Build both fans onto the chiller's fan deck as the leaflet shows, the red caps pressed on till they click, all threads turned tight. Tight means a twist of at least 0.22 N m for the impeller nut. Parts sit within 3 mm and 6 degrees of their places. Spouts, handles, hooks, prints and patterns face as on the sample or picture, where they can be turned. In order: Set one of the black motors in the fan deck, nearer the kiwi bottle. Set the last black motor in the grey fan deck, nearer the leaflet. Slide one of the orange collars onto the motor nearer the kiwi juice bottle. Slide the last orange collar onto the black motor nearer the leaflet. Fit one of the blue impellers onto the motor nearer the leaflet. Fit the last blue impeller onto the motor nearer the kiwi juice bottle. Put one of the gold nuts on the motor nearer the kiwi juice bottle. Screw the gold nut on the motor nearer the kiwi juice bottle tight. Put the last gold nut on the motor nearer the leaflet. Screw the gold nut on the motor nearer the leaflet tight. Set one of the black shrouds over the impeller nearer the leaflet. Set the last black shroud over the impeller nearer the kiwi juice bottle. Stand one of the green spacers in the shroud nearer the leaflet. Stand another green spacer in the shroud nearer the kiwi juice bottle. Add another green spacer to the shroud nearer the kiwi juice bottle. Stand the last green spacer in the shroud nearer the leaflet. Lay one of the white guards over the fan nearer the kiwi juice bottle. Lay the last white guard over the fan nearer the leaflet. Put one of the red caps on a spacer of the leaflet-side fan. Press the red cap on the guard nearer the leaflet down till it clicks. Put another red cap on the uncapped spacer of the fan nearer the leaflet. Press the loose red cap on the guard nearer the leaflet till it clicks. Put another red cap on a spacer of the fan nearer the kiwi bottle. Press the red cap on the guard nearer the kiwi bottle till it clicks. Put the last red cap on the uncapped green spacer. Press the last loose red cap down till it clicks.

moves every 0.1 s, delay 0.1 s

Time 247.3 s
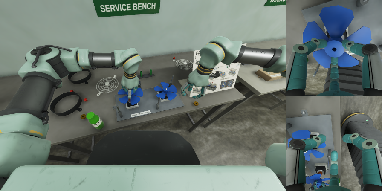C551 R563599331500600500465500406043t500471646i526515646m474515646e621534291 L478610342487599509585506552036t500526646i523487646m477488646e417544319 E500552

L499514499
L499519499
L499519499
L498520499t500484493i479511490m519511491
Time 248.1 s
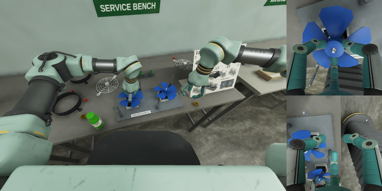C552 R563599331500600500465500406043t500471646i526515646m474515646e621534290 L478618341487599508585507552039t500527646i523485646m476486646e418550318 E500552

L499499498t500503500i504500500m499499499
Lt500504500i504499500m498498500
Lt500509500i507496500m492496501
hold
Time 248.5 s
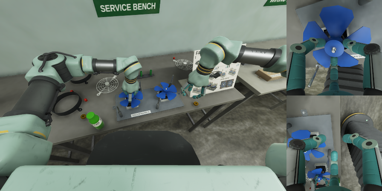C551 R563599331500600500465500406043t500471646i526515646m474515646e621534291 L478618342487599509585506552045t500531646i527485646m475485645e418550319 E500552

hold
hold
L499487498t500502501
L497475499i501499501m499499501
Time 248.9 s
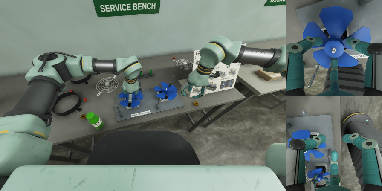C552 R563599331500600500465500406043t500471646i526515646m474515646e621534290 L478618342488599509585506552058t500537646i532482646m468482646e418550319 E500552

L491460499t500501500
L481452499500499500500e484472494
L463454498500497499500
L447463496500494498500t500496500i496502500m504503500
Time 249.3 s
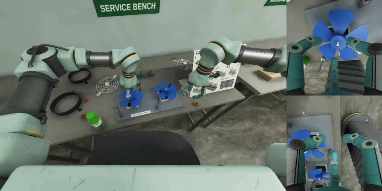C552 R563599331500600500465500406043t500471646i526515646m474515646e620534290 L475607342487599509585506552061t500539646i533481647m467481647e415544318 E500552

L435473494500491497500t500495500i495503500m505503500
L429481491499489497500
L428487487499487496500t500499500i497502499m503502499
L428492484499487496500t500493498i491505497m509505497
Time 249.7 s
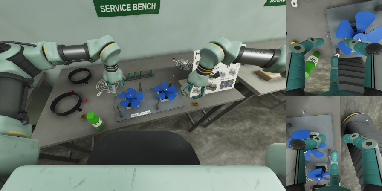C551 R563600331500600500465500406043t500471646i526515646m474515646e621534291 L456599340490599508580504560051t500534646i529483647m472484647e399539311 E500552

L429496481499486496500t500497500i496502499m504502499
L430500477498486497500t500492498i490506497m509505497
L432505474498486497500t500502501i504498501m496498501
L433510471498486497500
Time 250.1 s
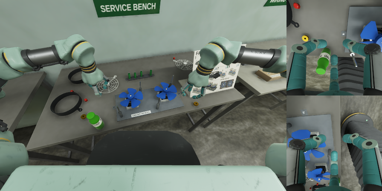C551 R563599331500600500465500406043t500471646i526515646m474515646e621534291 L432598334493600505569501572036t500528645i521488645m479488644e377540293 E500552

L436517468498486496500
L439523466498486496500i503498501
L445532466498487496500m498499501
L452540468498487497500
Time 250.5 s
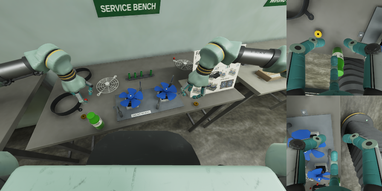C551 R563599332500600500465500406043t500471646i526515646m474515646e621534291 L415603326497600502559500581047t500532646i528484646m473485646e366543279 E500552

L461550472498489498500
L470556477499491498500
L481553484
L489545490
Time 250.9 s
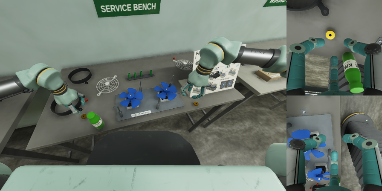C551 R564599332500600500465500406043t500471646i526515646m474515646e621534291 L402621317500600500549500587048t500532646i528484646m472484647e359551263 E500552

L495529495500499500500
hold
hold
L501500498
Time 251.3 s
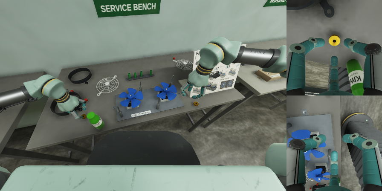C551 R563599332500600500465500406043t500471646i526515646m474515646e621534291 L401629316500600500548500588048t500532646i528484646m472484647e358553262 E500552

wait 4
L501498499
L502498499
hold
hold
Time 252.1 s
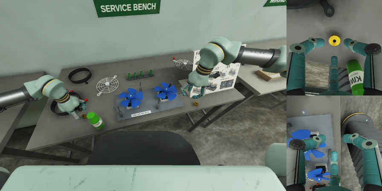C551 R563599332500600500465500406043t500471646i526515646m474515646e621534291 L401629316500600500548500588048t500532646i528484646m472484647e358553262 E500552

hold
hold
L500506499
L500514499
L500523499
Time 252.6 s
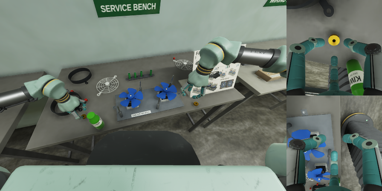C551 R563599332500600500465500406043t500471646i526515646m474515646e621534291 L401629316500600500548500588048t500532646i528484646m472484647e358554262 E500552

L500528499t500496500i497502500m504502500
L500526499t500488500i490506500m511506500
L501520499
L501511499t500498499i497502499m504502498
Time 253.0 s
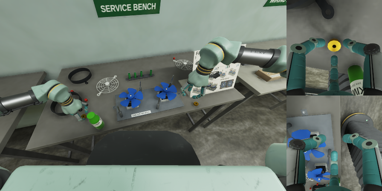C551 R563599332500600500465500406043t500471646i526515646m474515646e621534291 L401638316500600500548500588036t500525647i523487647m477487647e359557264 E500552

Lt500493498i491505497m510506496
Lt500489495i485508493m515509492
Lt500486494i482510491m518510491
hold
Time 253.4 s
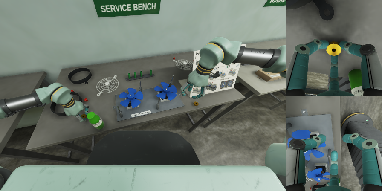C551 R563599332500600500465500406043t500471646i526515646m474515646e621534291 L401640316500600500548500588027t500521646i519489646m482490645e359558264 E500552

Lt500492497i488507495m511505495
hold
Lm512505495
L500497499
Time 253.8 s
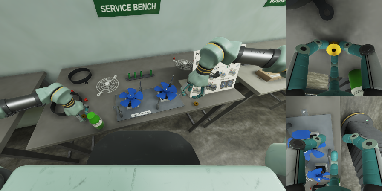C551 R563599332500600500465500406043t500471646i526515646m474515646e621534291 L401640316500600500548500588026t500521646i519489646m482490645e359558264 E500552

L500487499
L501474499
L504457500
L508444501500498500500
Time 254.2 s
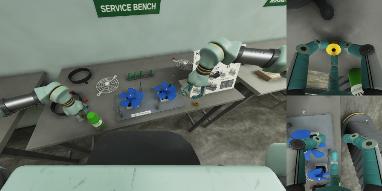C551 R564599332500600500465500406043t500471646i526515646m474515646e621534291 L401636316500600500548500588026t500521646i520489646m482490645e359556263 E500552

L515440503500492500500i486507494
L520442505500484500500t500490496i484508493m514507494
L527449507500473500500t500489495i483509491m516508492
L532454510500464500500t500488495i482509491m517508492
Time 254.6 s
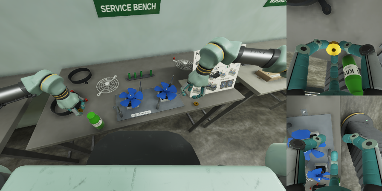C551 R563599332500600500465500406043t500471646i526515646m474515646e621534291 L405618318500600500539500592026t500521646i519489646m482490646e360551265 E500552

L537460512500457500500e516490536
L542465513500454500500
L546472514499453500500
L548477515500453500500
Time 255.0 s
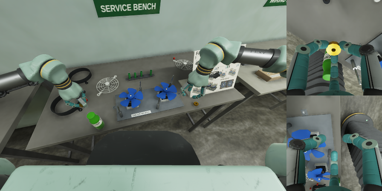C551 R563599332500600500465500406043t500471646i526515646m474515646e621534291 L417606321500600500496500600026t500520646i519489646m482490646e365548276 E500552

L550482515500453500500
L551486516500453500500
L553490516500453499500
L553493516500453499500
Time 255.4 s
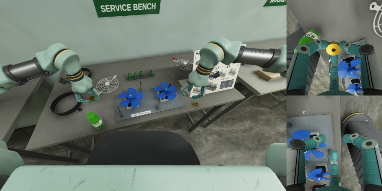C551 R563599332500600500465500406043t500471646i526515646m474515646e621534291 L430602326500600500455500589026t500520646i519489646m482490646e372549287 E500552

L553496516500453499500
L553499516500453500500
L553501516500452500500
L553504516500452500500
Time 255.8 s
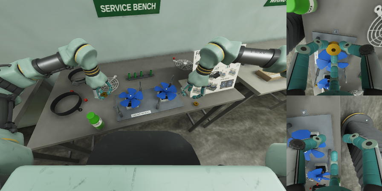C551 R563599332500600500465500406043t500471646i526515646m474515646e621534291 L448600332500600500414500551026t500520646i519489646m482490646e387553303 E500552

L553505516501452500500i482510491m518507492
L552507516501453500500
L550508516501455499500
L547508515500458499500e545510521
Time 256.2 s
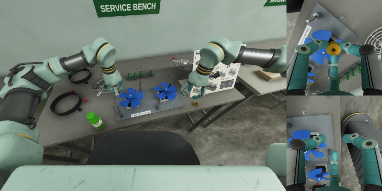C551 R563599331500600500465500406043t500471646i526515646m474515646e621534291 L462602337500600500400500509026t500520646i519489646m483490646e399557310 E500552

L539508512500466499500
L530506509500475500500
L518503504500485500500
L509501501
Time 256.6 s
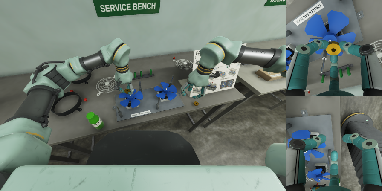C552 R563599331500600500465500406043t500471646i526515646m474515646e621534290 L476605341500600500405500468026t500520646i519489646m483490646e413560316 E500552

hold
L500499499
hold
hold
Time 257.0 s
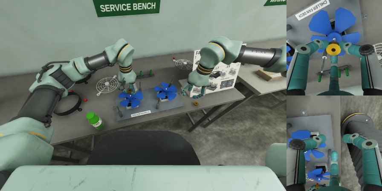C551 R563599331500600500465500406043t500471646i526515646m474515646e621534290 L478605342500600500407500464026t500520646i519489646m483490646e414560317 E500552

hold
hold
L498499499
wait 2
L498500498
L498502498
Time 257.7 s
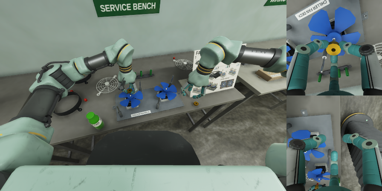C552 R563599331500600500465500406043t500471646i526515646m474515646e621534290 L478605342500600500407500464026t500520646i519489646m483490646e413560316 E500552

L498504498
L498506499
L498507499t500489495i481509490m518507491
L498507499
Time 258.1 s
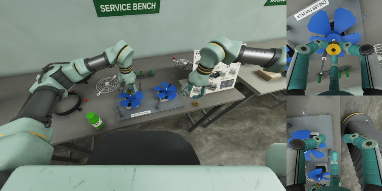C552 R563599331500600500465500406043t500471646i526515646m474515646e621534290 L477607342500600500407500464026t500520646i519489646m483490646e413561316 E500552

L498507499
L498506499501500500500
L498506499
L499506499
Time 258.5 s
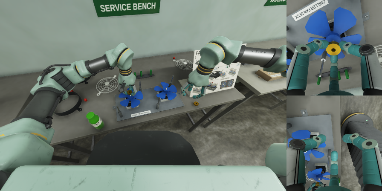C552 R563599331500600500465500406043t500471646i526515646m474515646e621534290 L477609342500600500407500464026t500520646i519489646m483490646e413563316 E500552

L499507499
L499507499
L499507499
L499507499
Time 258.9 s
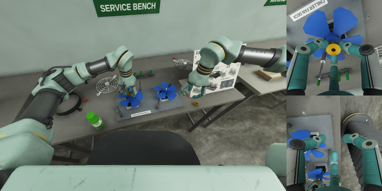C552 R563599331500600500465500406043t500471646i526515646m474515646e621534290 L477612342500600500407500464026t500520646i519489646m483490646e413565315 E500552

L499506498
hold
L499498499i482508491
L499498499
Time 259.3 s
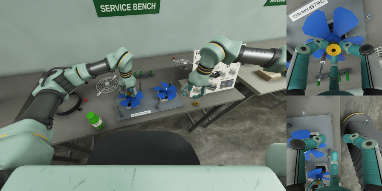C551 R563599332500600500465500406043t500471646i526515646m474515646e621534291 L477612342500600501407501464025t500520646i519490646m483490646e413565316 E500552

hold
hold
hold
hold
L499492498
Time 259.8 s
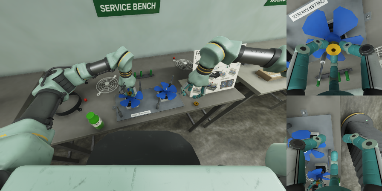C551 R563599331500600500465500406043t500471646i526515646m474515646e621534291 L477612342500600500407500464026t500520646i520489646m483490646e413565315 E500552

L499485498
L499478499
L499476499
L499481499
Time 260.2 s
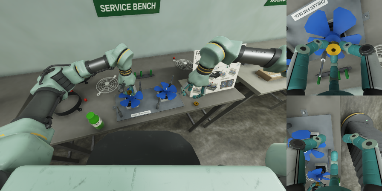C552 R563599331500600500465500406043t500471646i526515646m474515646e621534290 L477608342500600501407500464026t500520646i520489646m483490646e413563316 E500552

hold
hold
hold
hold
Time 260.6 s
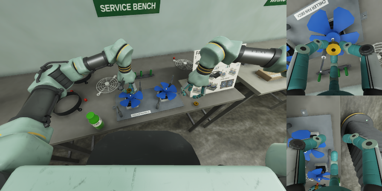C551 R563599331500600500465500406043t500471646i526515646m474515646e621534290 L477605342500600500407500464026t500520646i520489646m483490646e413560316 E500552

L499499498
L499501498
L500504498
L500506499
L500507499
L500507499
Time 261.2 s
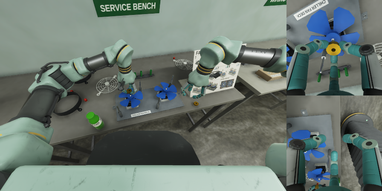C551 R563599331500600500465500406043t500471646i526515646m474515646e621534291 L477606342500600500407500464026t500520646i520489646m483490646e413561316 E500552

L500507499i481507491
L500506499
L499506499
L499506498
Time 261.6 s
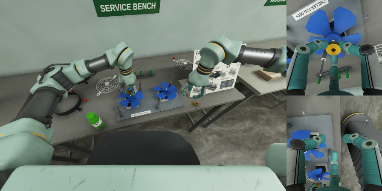C552 R563599331500600500465500406043t500471646i526515646m474515646e621534290 L477609342500600500407500464026t500520646i519489646m483490646e413563316 E500552

L499507498
L499507498
L499507499
L499507499
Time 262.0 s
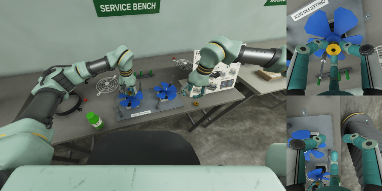C551 R563599331500600500465500406043t500471646i526515646m474515646e621534290 L477611342500600500407500464026t500520645i519489646m483490646e413564316 E500552

L499507499
L499505499t501490496
L499503499
L499502498499500500500
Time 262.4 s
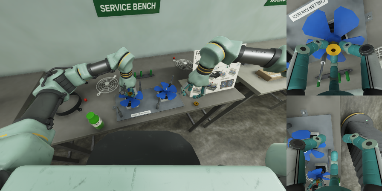C551 R563599331500600500465500406043t500471646i526515646m474515646e621534290 L477613342500600501407500464026t500520645i519489646m483490646e413565315 E500552

hold
hold
L499499499500500500500
hold
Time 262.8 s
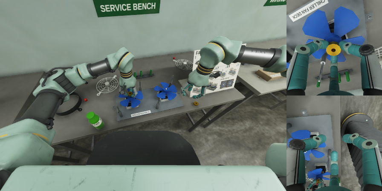C551 R563599332500600500465500406043t500471646i526515646m474515646e621534291 L477613342500600500407500464026t500520646i519489646m483490646e413565316 E500552

hold
hold
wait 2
L499499499500523500500
L500499499500546500500
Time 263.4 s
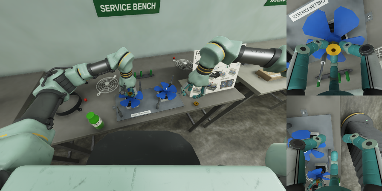C551 R563599332500600500465500406043t500471646i526515646m474515646e621534291 L477613342500600500407500464026t500520646i519489646m483490646e413565315 E500552

L500499499500565500500
L500499499500573500500t501493497i485507493m516505492
L500499499500576500500t501495498i487506494m513503494
L500500499500577500500t501495498i486507494
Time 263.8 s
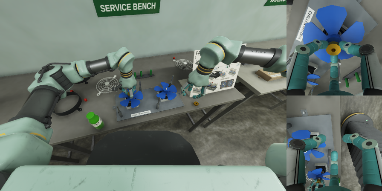C551 R563599331500600500465500406043t500471646i526515646m474515646e621534291 L478613342500600500407500537026t500520646i519489646m482490646e412559316 E500552

L500500498500578500500t501495498i485507493
L500499498500578500500t501494498
L500499498500578500500t501494498m514504494
L500500498500578500500t501493497i484508492m515505493
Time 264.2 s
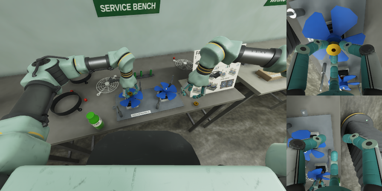C551 R563599331500600500465500406043t500471646i526515646m474515646e621534291 L478613342500600500465500593026t500521646i519489646m482490646e412552317 E500552

L500500498500578500500t501491496i482509491m517505492
L500499497500578500500t501490496i481510491m519506491
L500499497500578500500t501490496i481510490
L499499497500578500500t501490496i481509491
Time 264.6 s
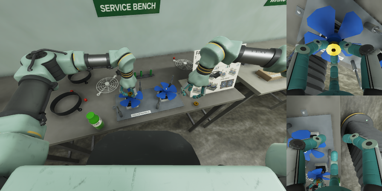C551 R563599331500600500465500406043t500471646i526515646m474515646e621534291 L478613342500600500545500589026t500520646i519489646m483490645e413546317 E500552

L499499497500578500500t501490496i482508491m518506491e501489500
L499499497500578500500t501490496
L499499497500578500500
L498499498500578500500
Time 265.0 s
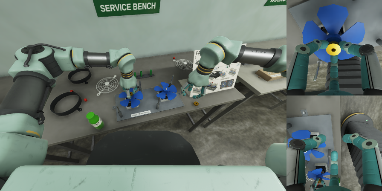C552 R563599331500600500465500406043t500471646i526515646m474515646e621534290 L478613341500600500596500528026t500520646i519489646m483490645e413541317 E500552

L498499498500578499500
L498500498500578499500
L498499498500578500500
L498499499500578500500
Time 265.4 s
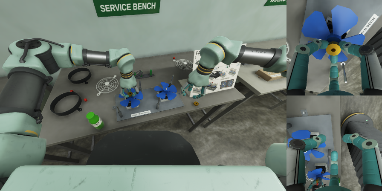C552 R563599331500600500465500406043t500471646i526515646m474515646e621534290 L478613341500600500585500448026t500520646i519489646m483490645e413537317 E500552

L498499499500578500500
L498500499500578500500
L498499499500578500500
L498500499500573500500t501493497i486507494m514505494
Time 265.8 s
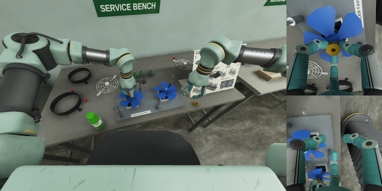C551 R563599331500600500465500406043t500471646i526515646m474515646e621534290 L477613341500600500520500402026t500520646i519489646m483490645e415533317 E500552

Lt500498499i495503498m505502498
L499500499500519500500t500501500i501500500m499500500
L499499499500482500500t500502500i502499500m498499500
L499500499499454500500t500503500i503499500m498498500
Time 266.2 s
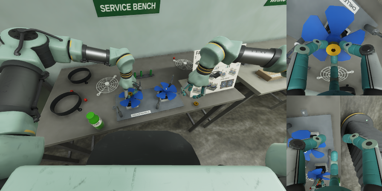C551 R563599331500600500465500406043t500471646i526515646m474515646e621534291 L477613342500600500485500401029t500522646i521488646m481489646e415531317 E500552

L499499499499436500500t500504500i503498500m497498500
L499499500500429500500
L499499499500426501500
L499499499500425501500t500502500m498499500
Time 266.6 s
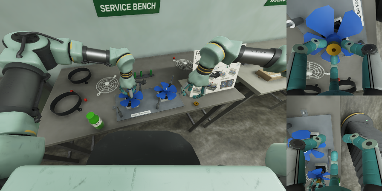C552 R563599331500600500465500406043t500471646i526515646m474515646e621534290 L477614342500600499543499410036t500525646i523486646m478487646e415533317 E500552

L499499498500425501500
L499498499501425500500t500502501m498499501
L499499498501425500500
L499498499501424500500
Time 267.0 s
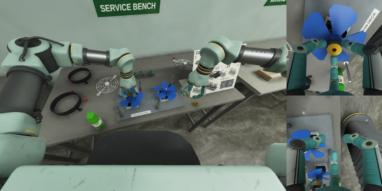C551 R563599331500600500465500406043t500471646i526515646m474515646e621534290 L477613342500600499597500477039t500527647i524486646m476486646e413538317 E500552

L499499499500424500500t500501500e498520501
L499499499500424500500
L499499499500424500500
L499499499500425500500
